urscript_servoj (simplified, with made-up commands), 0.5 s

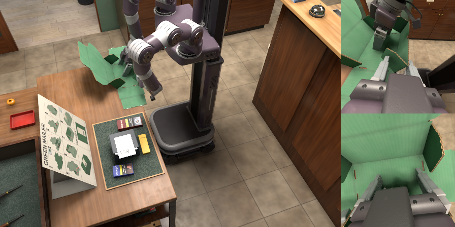R joints -36 42 30 116 29 -35 9, 377 -36 20, 47 -1 -88, -1 -100 0, 94. L joints 25 65 15 121 -100 -56 -34, 290 97 49, 5 -88 -47, -99 3 -16, 49. Torso joints 795. Base. Camera 559 1323 1270, -21 -59 -78, -94 33 0
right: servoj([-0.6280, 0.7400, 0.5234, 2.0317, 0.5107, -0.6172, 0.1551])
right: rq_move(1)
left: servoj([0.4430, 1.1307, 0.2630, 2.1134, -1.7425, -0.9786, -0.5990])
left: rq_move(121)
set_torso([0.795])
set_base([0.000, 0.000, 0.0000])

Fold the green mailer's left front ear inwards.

right: servoj([-0.6311, 0.7546, 0.5187, 2.0212, 0.5298, -0.6155, 0.1364])
right: rq_move(0)
left: servoj([0.4709, 1.1327, 0.2961, 2.1140, -1.7111, -0.9981, -0.7344])
left: rq_move(255)
set_base([0.000, 0.000, 0.0003])
